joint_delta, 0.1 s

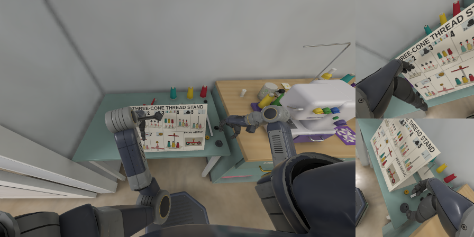R joints 89 38 -67 103 65 -91 -31, 395 -330 172, -12 9 -99, 85 52 -6, 49, tips 15 14 124, 24 78 125, 6 78 125, -10 40 66, -21 39 59. L joints -62 34 50 117 -31 -98 -8, 454 95 242, 0 0 -100, -100 0 0, 96, tips 15 12 123, 21 -106 124, 4 -106 125, -13 -107 122, -28 -104 102. Torso joints 614. Base. Camera 107 -14 719, 61 -10 -78, -16 -99 0

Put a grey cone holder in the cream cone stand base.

R467527492416555504406493t500506500i500497500m500497500r500501500l501500500 L500501500500499499499500
